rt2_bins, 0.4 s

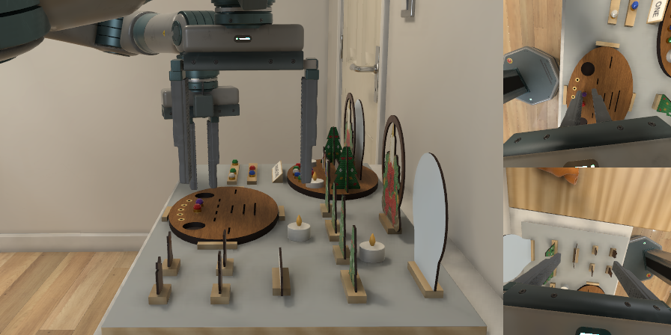R 496 -447 176, 0 0 -100, -91 42 1, 128. L 557 -104 71, 0 0 -100, 99 -17 0, 24. Camera 247 -1041 343, 39 89 -24, 92 -40 -2

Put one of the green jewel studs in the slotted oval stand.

0 128 128 128 128 128 128 0 170 188 128 128 128 128 208
